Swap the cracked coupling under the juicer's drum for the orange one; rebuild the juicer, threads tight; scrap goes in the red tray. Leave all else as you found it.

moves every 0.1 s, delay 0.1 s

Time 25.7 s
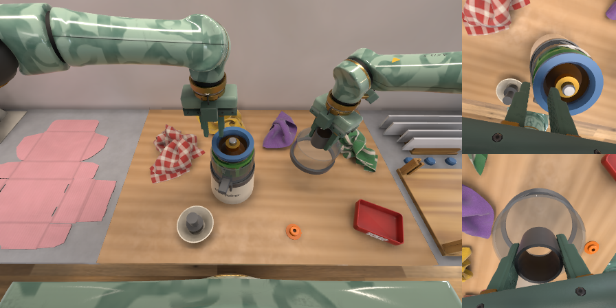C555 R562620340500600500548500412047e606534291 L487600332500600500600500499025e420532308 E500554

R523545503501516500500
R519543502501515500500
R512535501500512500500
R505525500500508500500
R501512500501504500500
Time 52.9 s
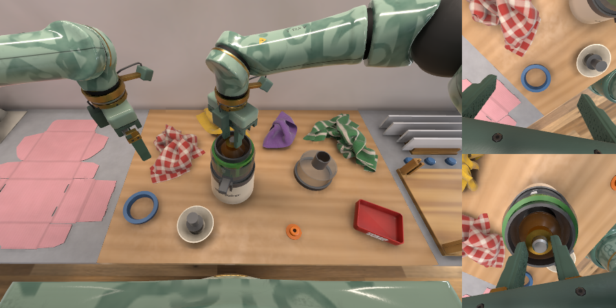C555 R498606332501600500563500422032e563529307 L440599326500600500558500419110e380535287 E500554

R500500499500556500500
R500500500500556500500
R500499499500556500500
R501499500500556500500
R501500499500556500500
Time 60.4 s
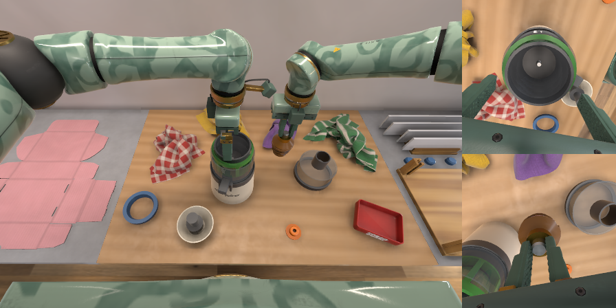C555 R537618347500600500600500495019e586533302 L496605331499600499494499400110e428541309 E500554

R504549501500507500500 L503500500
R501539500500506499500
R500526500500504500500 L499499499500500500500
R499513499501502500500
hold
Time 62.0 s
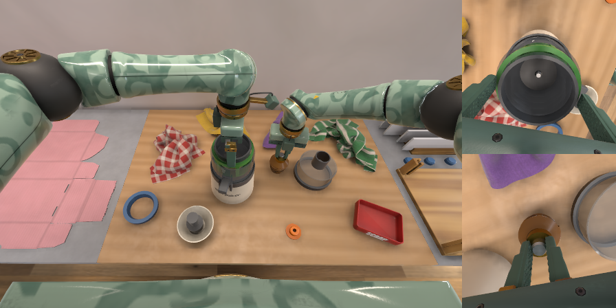C555 R540647349500600501598500483019e581553304 L499612332500600500491500400110e431547310 E500554

hold
hold
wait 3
R500502499499500500505
R500501499499500500513 L500499501500500500495
R500500499500500500500
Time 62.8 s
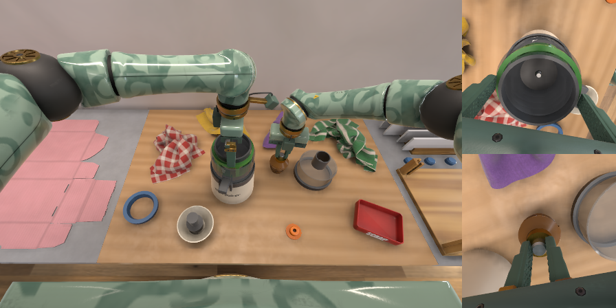C555 R540647349500600500599500483031e581553303 L499612332500600500491500400110e431547309 E500554

L500499500500500500495
L500500499500500500495
L500500499500500500495
R500500499 L500500499500500500495
hold
L500500499500500500495
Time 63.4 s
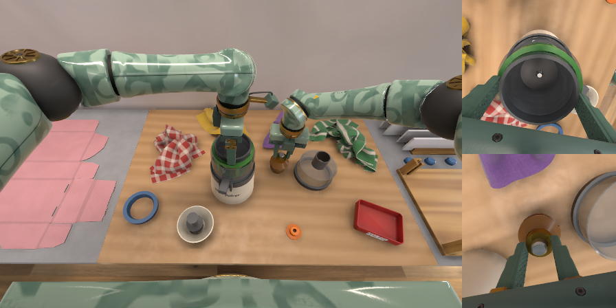C555 R540648348500600500598500483032e582553303 L499612332500600500491500400099e431547309 E500554

L500498499
L500488499500503500500
R500498500 L500476500500506500500
R500489500 L500465500500509500500
R499479499 L500458499500511500500
R496468497 L496456498500512500500
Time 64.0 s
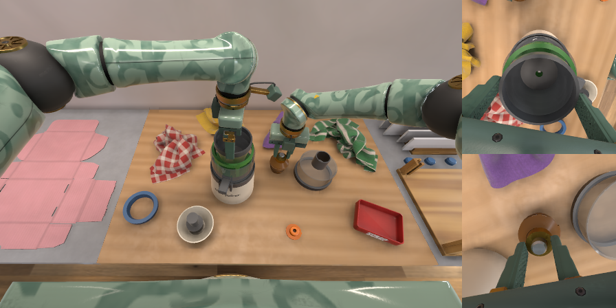C555 R540646348500600500599500483032e582552303 L499604332500600500483500401099e430542309 E500554

R491460494500500500497 L490459496500513500500
R486456491 L473470493500515500500
R481456487 L457484490500516500500
R477456485 L448498488500518500500
R475457483499500500495 L448510488500519501500
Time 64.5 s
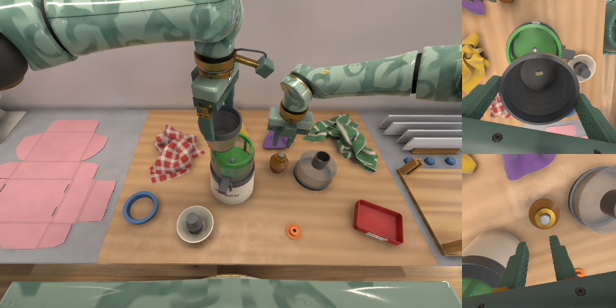C555 R536629346500600501598500483029e585538303 L491587330500600500461500408099e419533308 E500554

R472462481 L454522489500519501500
R470467479 L462532491499518501500
R467477477 L468542492499519501500
R466487477500500500497 L473548493500519500500
R472497481 L479551494500517500500
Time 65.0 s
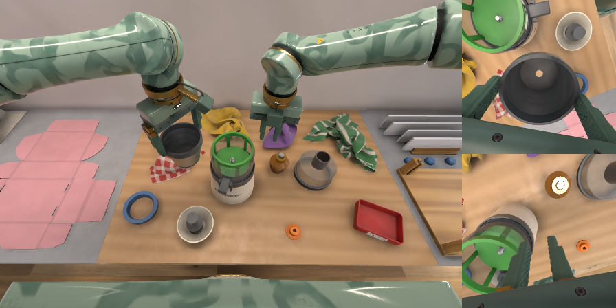C555 R521608335500600500598500483024e581527304 L466599325500600500430500428099e398545300 E500554

R481502486 L484553496500516501500
R490503492 L488554497500516501500
L491554497501515500500
L491553498501514500500
L491551498500514500500
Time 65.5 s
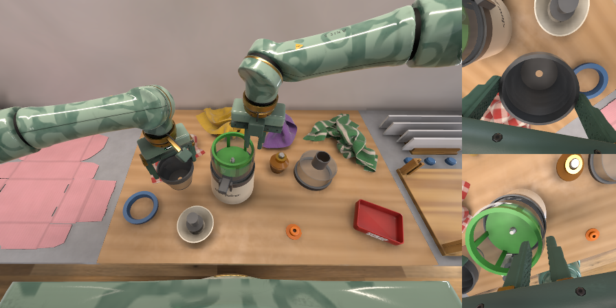C555 R512608329500600500598500482021e575527305 L458627323500600500412500452099e393564292 E500554

L493540498500511500500
L495528498501508500500
L498514499
L499504500
hold
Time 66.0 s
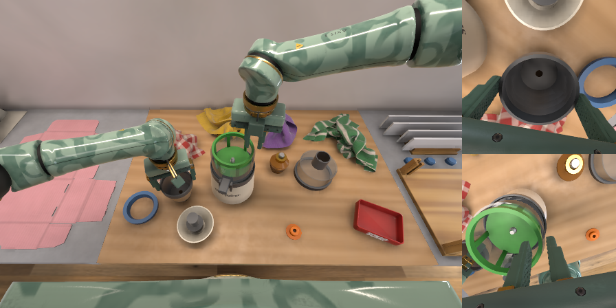C555 R512608329500600500598500483021e575527305 L455646322500600500405500468099e394574287 E500554

hold
R501508500 L501507500
R501516500 L501514500
R500519500 L500515499
R500516500 L500509499
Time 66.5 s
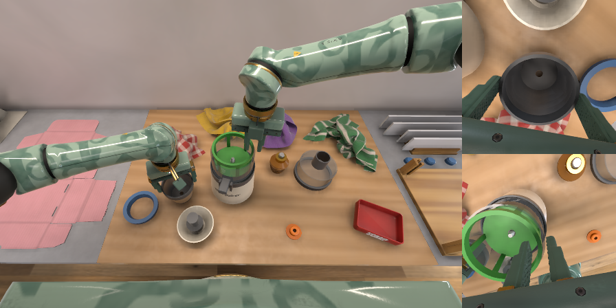C555 R512611329500600500598500483021e575529306 L455649322500600500405500468099e395576287 E500554

R500509500 L500503500
hold
hold
hold
R500499499500500500479 L500502499500500500511
hold
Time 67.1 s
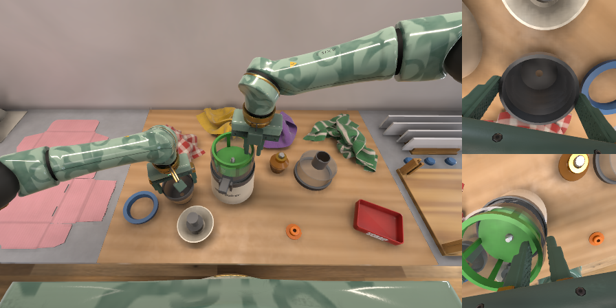C555 R512616329500600500598500483021e574531306 L455651322500600500405500468099e395577287 E500554

hold
hold
R501496500 L500499500
R500489500
R500481500 L500493500500501500500
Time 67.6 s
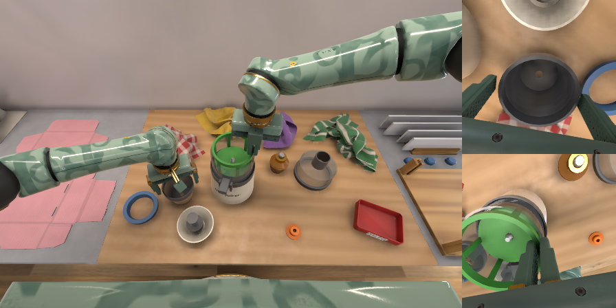C555 R512615329500600500598500483005e574531306 L455652322500600500405500468110e395577287 E500554

R500475499 L500483499500504500500
R500471499 L500471500500507500496
R499469499 L501459499500510500500
R506470498 L503451500500512500492
R517471495 L507448501499514500500
